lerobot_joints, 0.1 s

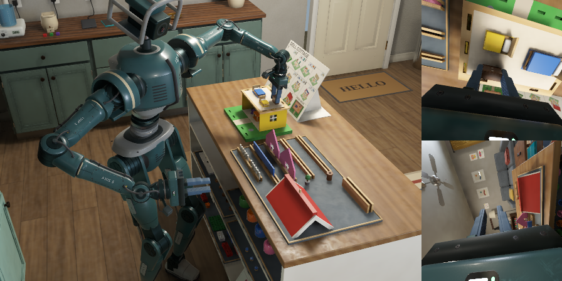R joints 38 84 -67 109 42 29 -61, 489 -287 274, 74 68 -1, -1 0 -100, 24. L joints 71 98 -91 91 -83 75 -137, 293 580 148, -6 -8 -99, -79 62 0, 39. Torso joints 471. Base. Camera 1191 -1266 1213, -48 69 -54, 83 56 -2
{"right_j1.pos": 38.0, "right_j2.pos": 83.6, "right_j3.pos": -67.0, "right_j4.pos": 109.0, "right_j5.pos": 42.3, "right_j6.pos": 28.6, "right_j7.pos": -60.7, "right_grip.pos": 22, "left_j1.pos": 71.0, "left_j2.pos": 98.0, "left_j3.pos": -90.6, "left_j4.pos": 90.6, "left_j5.pos": -83.2, "left_j6.pos": 74.8, "left_j7.pos": -137.2, "left_grip.pos": 35, "t1.pos": 470.7, "forward.pos": 0.0, "left.pos": 0.0, "turn_left.pos": 0.0}

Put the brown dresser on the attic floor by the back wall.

{"right_j1.pos": 38.0, "right_j2.pos": 83.7, "right_j3.pos": -67.0, "right_j4.pos": 109.0, "right_j5.pos": 42.3, "right_j6.pos": 28.7, "right_j7.pos": -60.7, "right_grip.pos": 22, "left_j1.pos": 70.9, "left_j2.pos": 97.7, "left_j3.pos": -90.8, "left_j4.pos": 90.5, "left_j5.pos": -83.2, "left_j6.pos": 74.8, "left_j7.pos": -137.4, "left_grip.pos": 49, "t1.pos": 470.6, "forward.pos": 0.1, "left.pos": -0.1, "turn_left.pos": 0.0}
